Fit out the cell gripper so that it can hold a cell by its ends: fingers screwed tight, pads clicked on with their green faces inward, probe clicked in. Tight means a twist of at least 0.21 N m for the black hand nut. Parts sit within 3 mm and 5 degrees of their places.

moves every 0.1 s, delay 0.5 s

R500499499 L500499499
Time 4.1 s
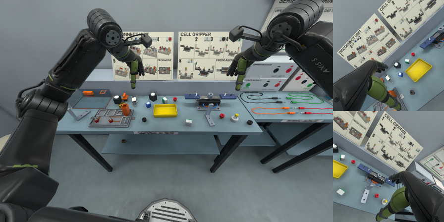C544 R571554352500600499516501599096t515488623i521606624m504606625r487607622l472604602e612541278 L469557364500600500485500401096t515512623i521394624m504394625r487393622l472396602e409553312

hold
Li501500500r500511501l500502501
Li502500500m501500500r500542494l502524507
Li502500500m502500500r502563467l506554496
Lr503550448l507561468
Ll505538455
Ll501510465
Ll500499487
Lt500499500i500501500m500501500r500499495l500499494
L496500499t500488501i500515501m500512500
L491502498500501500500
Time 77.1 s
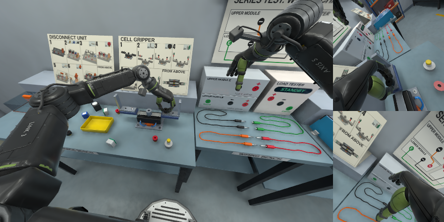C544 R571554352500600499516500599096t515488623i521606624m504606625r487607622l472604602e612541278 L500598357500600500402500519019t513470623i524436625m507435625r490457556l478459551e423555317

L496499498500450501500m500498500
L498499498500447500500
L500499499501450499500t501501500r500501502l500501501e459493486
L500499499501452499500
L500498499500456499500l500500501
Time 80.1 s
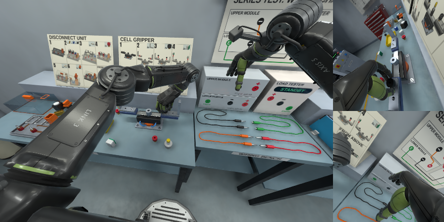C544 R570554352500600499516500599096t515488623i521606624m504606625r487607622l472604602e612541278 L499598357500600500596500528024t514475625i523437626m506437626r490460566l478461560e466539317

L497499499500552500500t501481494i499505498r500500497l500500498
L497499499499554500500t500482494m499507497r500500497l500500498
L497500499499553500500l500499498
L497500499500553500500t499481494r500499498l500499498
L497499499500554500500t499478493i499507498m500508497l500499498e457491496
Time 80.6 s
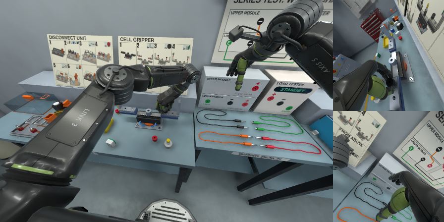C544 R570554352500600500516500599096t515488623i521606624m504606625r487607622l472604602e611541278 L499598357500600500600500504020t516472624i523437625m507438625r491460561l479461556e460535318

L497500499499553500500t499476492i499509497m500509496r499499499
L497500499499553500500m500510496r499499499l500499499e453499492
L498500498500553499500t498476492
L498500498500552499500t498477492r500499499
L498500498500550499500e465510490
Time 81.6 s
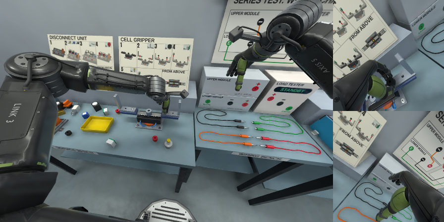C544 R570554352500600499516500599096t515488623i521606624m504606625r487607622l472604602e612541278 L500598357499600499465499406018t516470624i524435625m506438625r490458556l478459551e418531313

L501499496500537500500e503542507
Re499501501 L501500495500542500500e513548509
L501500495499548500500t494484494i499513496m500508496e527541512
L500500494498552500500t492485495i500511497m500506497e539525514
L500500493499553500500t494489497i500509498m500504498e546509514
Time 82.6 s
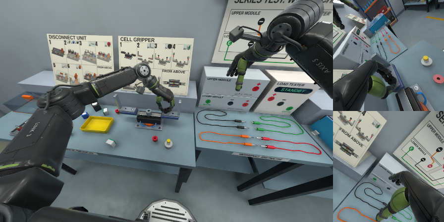C545 R570554351500600499516501599096t515488623i521606624m504606625r487607622l472604602e612541276 L499598358500600501408499540014t513466623i523432626m505443623r490457556l478458551e426555317

hold
Lt499504501m501494501r500502502l500501501
Lt497504501i501502500m501493501r500501504l501503503
Lt496503501m501495501r500503504l500502505
Lr500501506
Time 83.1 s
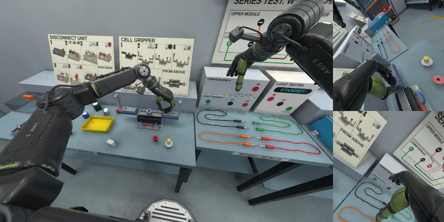C544 R571554351500600500516500599096t515488623i521606624m504606625r487607622l472604602e613541278 L499598359499600501400499509026t520472624i522427626m505436624r490457556l478458551e419554316

Lt498501500r500500504l500500502
Lr500500504l501500502
hold
Lr500500502l501500502
Ll500500502
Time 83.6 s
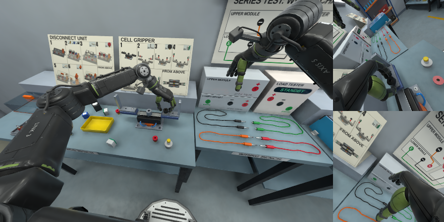C544 R571554352500600500516500599096t515488623i521606624m504606625r487607622l472604602e612541278 L499598358499600501400499510034t516477625i523429626m507428625r490460560l478461555e419555316

L500499499r500500501
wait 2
L502500496500494499500t500498500i500501500m500502500
L503501494499487499500
L501500495499478500500t500499500
L500499497500472500500
L500499498501480499500
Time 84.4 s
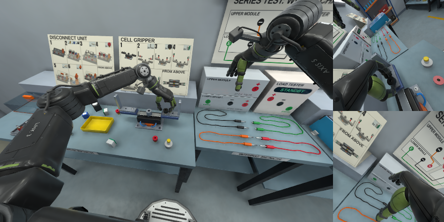C544 R570554352500600500516500599096t515488623i521606624m504606625r487607622l472604602e612541278 L500598358499600501400499510034t515478625i523429626m507428626r490460566l478461559e419555316

hold
L500499500500499500500
hold
Lt500495500i500507500m500506500
L499498498
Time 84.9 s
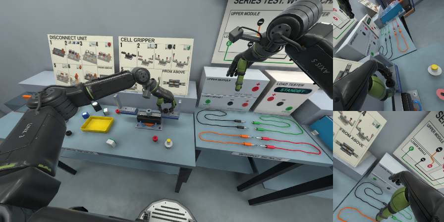C544 R571554352500600500516500599096t515488623i521606624m504606625r487607622l472604602e612541278 L501598357500600500403500476031t515476625i523430626m507430625r490460566l478461559e413553313

Lt500498500i500507500m500506500
Lt500501500i500507500m500506500
L500499499500501500500i500507499m500501499
L500499499500506500500t501490498i500504498m499504498
L499499499500511500500t502476493i499508496m499509495r500500498l500499498
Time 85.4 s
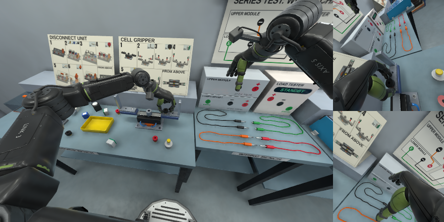C544 R570554352500600499516501599096t515488623i521606624m504606625r487607622l472604602e612541278 L501598357500600500404500473027t515475625i523433626m507433626r490460566l478461559e413553313

L498499499500513500500t502472491i498509496m499511495r500500497l501500497
L499499499500514500500t502475491i498510496m500511495l501499497e509502504
L500498499500514500500t501477492m500512495r500500497l501499498
L501498499500514500500t500477492i498511496r500500497l501499498
L501498499500514500500t498476491i498512496l500500498
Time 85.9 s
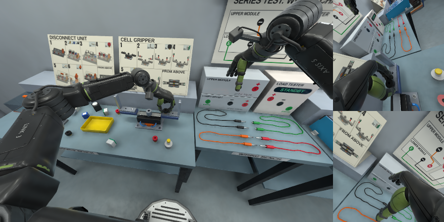C544 R571554352500600500516500599096t515488623i521606624m504606625r487607622l472604602e612541278 L501598357500600500402500482019t516473625i524440625m506437625r490460565l478461559e414553314

L500498499500514500500t497472489i498514495m499512495r500500497l500500498
L500498498500514500500t496469487i498515494m499513494l500500498
L500498498500514500500t495468487i497516494m499514494r500499497l500499498
L500498499500514500500m500513494l500499498
L500498499500513500500t493469487i497516494
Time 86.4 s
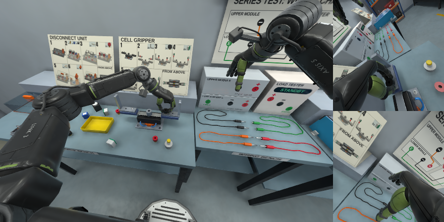C544 R571554352500600499516500599096t515488623i521606624m504606625r487607622l472604602e612541278 L501599357500600500400500508017t520471624i524439625m506438625r490460561l479460555e418555315

L500498498500510500500r499499499l500499499
L500498498500507500500t490470486i498517493
L500498498500506500500
L499499498500499500500t488469486r500499499
hold
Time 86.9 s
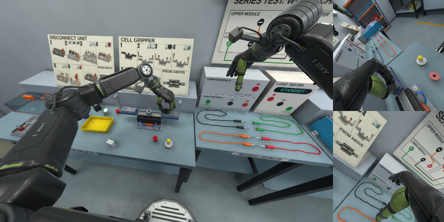C544 R571554352500600499516500599096t515488623i521606624m504606625r487607622l472604602e612541278 L500599357500600500405500532015t523469624i523439625m505440624r491459557l479459552e424557317

Lt487469486i496515494r500499499
L500499500
hold
L500499499500500500500t488470487i497514495
hold
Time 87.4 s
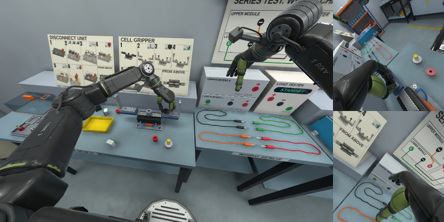C544 R570554352500600500516500599096t515488623i521606624m504606625r487607622l472604602e612541278 L500599357501600500407501536015t522469624i525440625m505439625r490458556l478458551e425557318

Lt487470486
hold
Lt490478492i498510497m500510496
Lt497494498i499503499m500503499
Lt500501500i500498500m500499500
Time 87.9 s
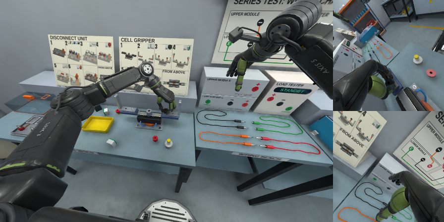C544 R571554352500600500516500599096t515488623i521606624m504606625r487607622l472604602e612541278 L500599357500600499406501535015t521469624i524441625m505438625r490457556l478458551e425557318

Lt500503500i500496500m500497500
Lt499505500i500493500m500494500r500500501
Lt495508500i500489500m501490500r500503503l500500503
Lt493507500i499492500m501493500r500502506l501502505
Lt495503500m501497500r500501504l501502506
L499498499t498500500r500500503l500501503
L500495500r500500502l500500502
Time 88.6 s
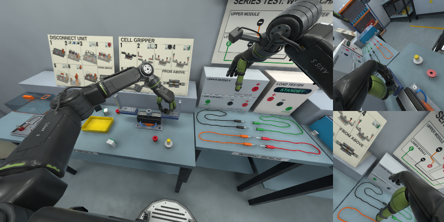C544 R571554352500600499516500599096t515488623i521606624m504606625r487607622l472604602e612541278 L500599357500600499407501535025t521474624i524435625m505434625r490458556l478458551e425557318

L499491500t500499500r500500502l500500502
L493486498r500500502
L484485497501499500500r500500502
L469488495501497500500r500500502l500501501
L456493493500496500500r500500502
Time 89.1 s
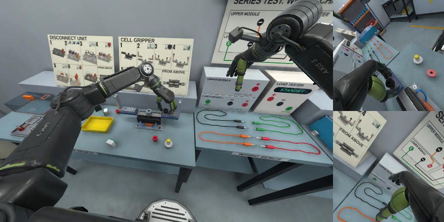C544 R571554352500600500516500599096t515488623i521606624m504606625r487607622l472604602e612541278 L500598357500600499407501536035t516478624i524429625m506429625r490460563l478460557e425557318

L445499491499495500500e457499480
L439503490499494500500l501500500
L437504490500494500500
L438503491500495500500
L438504491499494501500e465500468
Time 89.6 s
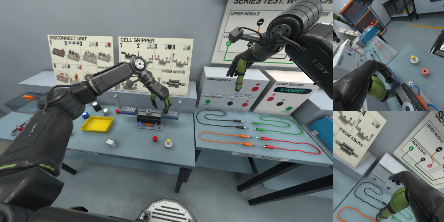C544 R570554352500600500516500599096t515488623i521606624m504606625r487607622l472604602e612541278 L485592355500600500405500531034t516478624i524429625m506429625r490460566l478461559e414555314

L439504491499494500500e469498468
L439504490500494500500e473497470
L437504490500494501500
L438503490500494501500
L439504491500495500500
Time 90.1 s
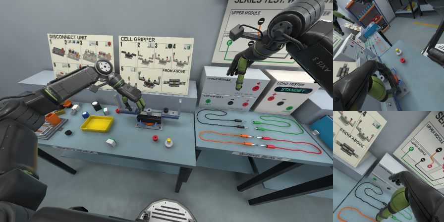C544 R571553352500600499516500599096t515488623i521606624m504606625r487607622l472604602e613541278 L454594351500600500402500521034t516478624i523429625m506429625r490460566l479461559e391555298

L438504491500495500500
L439504491499494501500
L439503490500494501500
L439503490500494501500
L440505490500494501500
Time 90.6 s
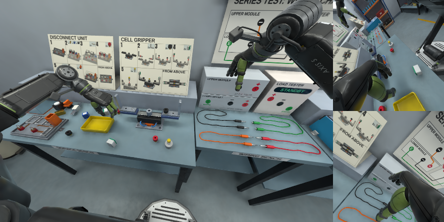C544 R571554352500600500516500599096t515488623i521606624m504606625r487607622l472604602e613541278 L420597347501600501401501510034t516478624i523429625m506429625r490460566l479461559e378555281

L443508491500494501500e499497501
L451514492500495501500
L461519494500495501500
L474524495500496501500
L485522497500497501500
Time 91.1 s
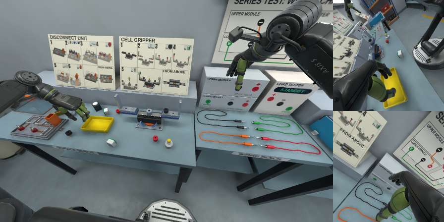C544 R571554352500600500516500599096t515488623i521606624m504606625r487607622l472604602e613541278 L386600343501600500400501499034t516478624i523429625m506429625r490460566l479461559e374554274

L493515498
L497508498
L499503499500500501500
hold
L501498499
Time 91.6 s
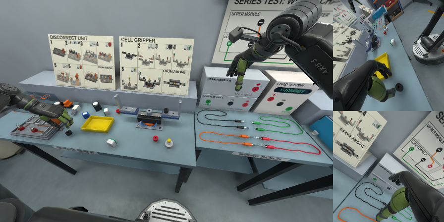C544 R571554352500600499516500599096t515488623i521606624m504606625r487607622l472604602e613541278 L367611340501600500400501490034t516478624i524429625m506429625r490460566l479461559e376556277

hold
hold
hold
L502498498
L503498498
hold
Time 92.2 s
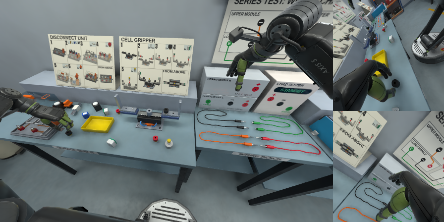C544 R571554352500600499516500599096t515488623i521606624m504606625r487607622l472604602e613541278 L366614340500600500401500490034t516478624i523429625m506429625r490460566l479461559e376557278

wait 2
L501501499
L501504499
L501510499
L501514500
L501515499
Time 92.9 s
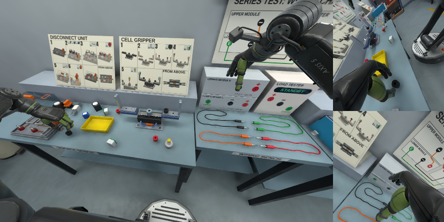C544 R571554352500600499516500599096t515488623i521606624m504606625r487607622l472604602e613541278 L366614340500600500401500490034t516478624i523429625m506429625r490460566l479461559e376557277

L502512499
L501508499
L501504499
hold
hold
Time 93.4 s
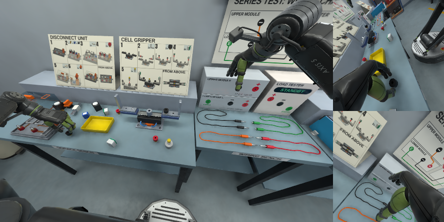C544 R571554352500600499516500599096t515488623i521606624m504606625r487607622l472604602e613541278 L366620340500600500401500490034t516478624i523429625m506429625r490460566l479461559e377559278

hold
Lt499496500i500504500m500504500
hold
Lt500496500i500504500m500504500
Lt500496500i500504500m500504500
Li500504500m500504500
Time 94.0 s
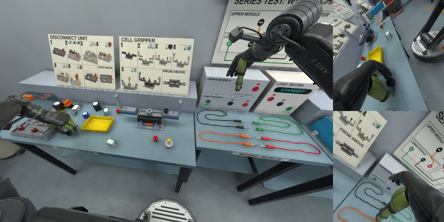C544 R571554352500600499516500599096t515488623i521606624m504606625r487607622l472604602e613541278 L366623340500600500401500490034t516478624i523429625m506429625r490460566l479461559e377560279

Lt500497500i500504500m500504500
Lt501500500i500499500m500499500
Lt501489498i499504499m500504499r500500499l500500499
Lt502479493i499509497m500508496r500500497l500500497
Lt502473490i498514496m500513495
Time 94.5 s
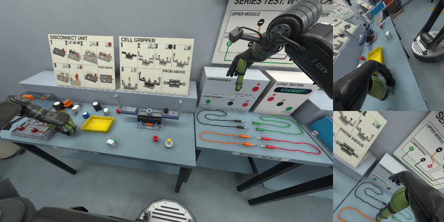C544 R571554352500600499516500599096t515488623i521606624m504606625r487607622l472604602e613541278 L366623340500600500401500490023t515473624i524434625m506435625r490460566l479461559e377560279

Lm499513494r500500497l501500497
Li498515495m499514494r500500497
L501497499l501499498
L501494499r500500497l500500498
L501488499t502475490l500500498
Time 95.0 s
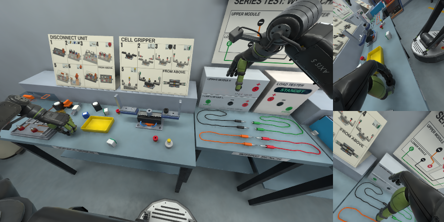C544 R571554352500600499516500599096t515488623i521606624m504606625r487607622l472604602e613541278 L366623340500600500401500490019t516469624i524435625m506435625r490460564l479461557e377560279

L501483498r500499497l500500498
L501483499
L501487499
L501491499t502478492i498512496m500512495r500499498l500499499
Lt502483495i498510497m500510497
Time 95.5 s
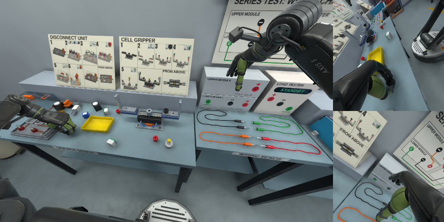C544 R571554352500600499516500599096t515488623i521606624m504606625r487607622l472604602e613541278 L366620340500600500401500490018t515469624i524436625m505436625r490460559l479460553e377560278

Ll500499499
Lm500510496r499499499l500499499
Lt502482494
L501495498
L501489499
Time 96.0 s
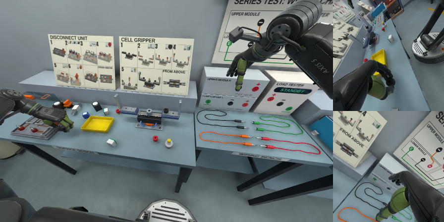C544 R571554352500600499516500599096t515488623i521606624m504606625r487607622l472604602e613541278 L366615340500600500401500490019t515470624i524436625m506436625r490458556l479459552e376558277

L504479500500498500500
L511470502500494500500
L520466504501488500500
L530467507501482500500
L539470510500476500500t502480493r500499500
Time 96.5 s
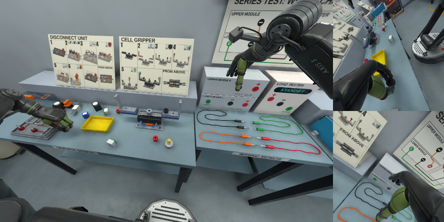C544 R571554352500600499516500599096t515488623i521606624m504606625r487607622l472604602e613541278 L366614340500600500401500490019t515471624i524437625m506436625r490458556l478458551e376557277

L545474512500473499500t502479493i498511497m500510496
L549476513501471499500t503476491i498512496m500512495
L549477513501470499500t503474490i497513495m500513494
L548478513501470499500
L549478513500471499500
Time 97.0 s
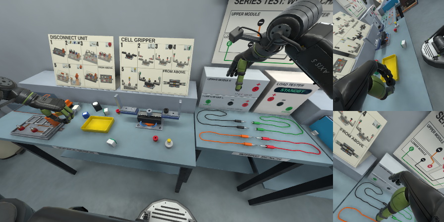C544 R571554352500600499516500599096t515488623i521606624m504606625r487607622l472604602e613541278 L381596344499600500409499459019t515470624i524436625m506436625r490457556l478458551e371552266

L549478513500471500500
L549477513500470500500e507500525
Re500500500 L549477513500470500500e511497533
L549477513501470500500
L549477513501470500500
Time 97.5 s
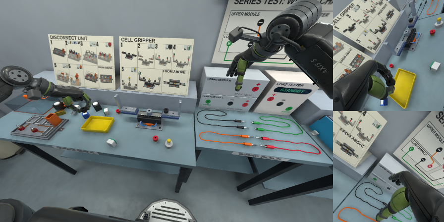C544 R571554352500600499516500599096t515488623i521606624m504606625r487607622l472604602e613541278 L405586351500600500439500420019t515470624i523436625m506436625r490457556l478458551e370550262

L548477513501470500500
L546479513500471500500
L544484512500473500500e541486548
L537496509500477501500
L527511505500483501500
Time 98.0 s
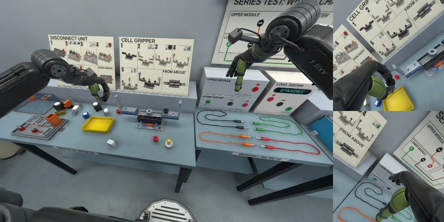C544 R571555352500600499516501599096t515488623i521606624m504606625r487607622l472604602e613542278 L431575358500600501491501400019t515470624i523436625m506436625r490457556l478458551e378550281

L516528503500490500500
L506542501
L500543499
L499538498
L500526498
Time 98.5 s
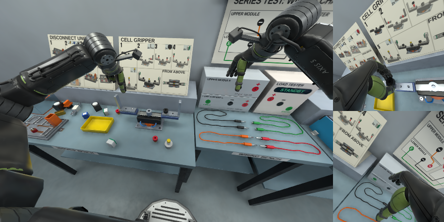C544 R570554352500600499516500599096t515488623i521606624m504606625r487607622l472604602e612541278 L452572364499600501537501407019t515470624i523436625m506436625r490457556l478458551e397545303

L500515498501500500500
L500507499
hold
hold
hold
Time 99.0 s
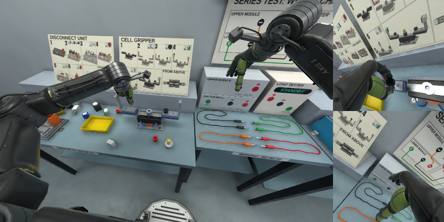C544 R571554352500600500516500599096t515488623i521606624m504606625r487607622l472604602e613541278 L454591365499600500539501408019t515470624i523436625m506436625r490457556l478458551e397554304

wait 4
L499500499
L499501499
L499502499
L499502499
L499503499
L500503499
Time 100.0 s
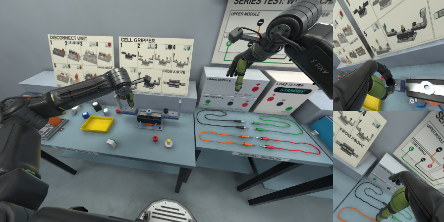C544 R571554352500600499516500599096t515488623i521606624m504606625r487607622l472604602e612541278 L453593365499600501539501408019t515470624i523436625m506436625r490457556l478458551e397555303

L500503498
L500503499e501497501
L500499499e501499501
Le500503500
hold
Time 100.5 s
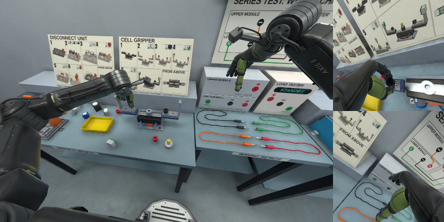C544 R571554352500600499516500599096t515488623i521606624m504606625r487607622l472604602e612541278 L453595365499600501539501408019t515470624i523436625m506436625r490457556l478458551e396556303

Lt501474490i499512496
hold
hold
hold
L500497499t502477492i498510497m499512495
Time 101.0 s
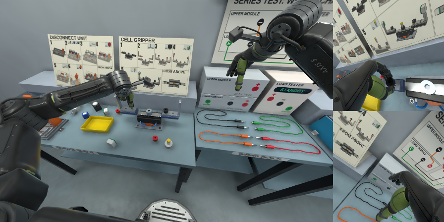C544 R571554352500600500516500599096t515488623i521606624m504606625r487607622l472604602e612541278 L453595365499600501539501408019t515470624i523436625m506436625r490457556l478458551e396556303

L500495499t502482495i498508498m499510496
L500494499
L500494499
Lt502482494
hold
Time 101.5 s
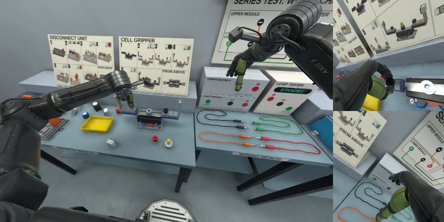C544 R571554352500600499516500599096t515488623i521606624m504606625r487607622l472604602e612541278 L453594365499600501539501408019t514470624i524436625m506436625r490457556l478458551e396556303

hold
L501500499
L502502499499499499500
L502503498
L501503498500500499500
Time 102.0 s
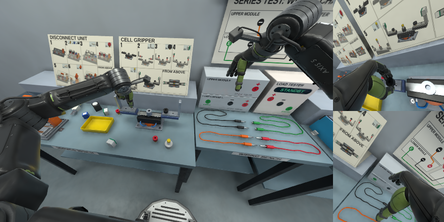C544 R571554352500600500516500599096t515488623i521606624m504606625r487607622l472604602e612541278 L453593365499600501539501408019t514470624i523436625m505436625r490457556l478458551e396555303

L500503499
L499503499
L499503499
L500503499
L500503499
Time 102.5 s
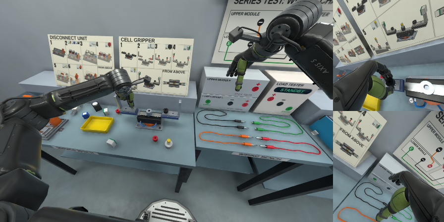C544 R571554352500600499516500599096t515488623i521606624m504606625r487607622l472604602e612541278 L453595365501600500539500408019t514470624i523436625m505436625r490457556l478458551e397556303

L501503499
L500502499
Lt503478493i499510497m501511496
L500499499t504476491i499511496m500512495
Lt504474490i498512496
